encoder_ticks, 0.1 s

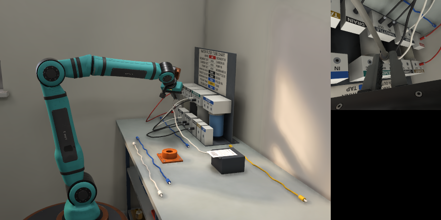R joints -3 -14 112 39 54 -61, 613 139 242, 47 53 -70, -75 67 1, 13. Camera -33 -1621 623, 30 92 -24, 95 -31 0
2018,1885,3320,2490,2668,1359,13

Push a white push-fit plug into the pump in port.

1889,1849,3336,2335,2552,1636,0
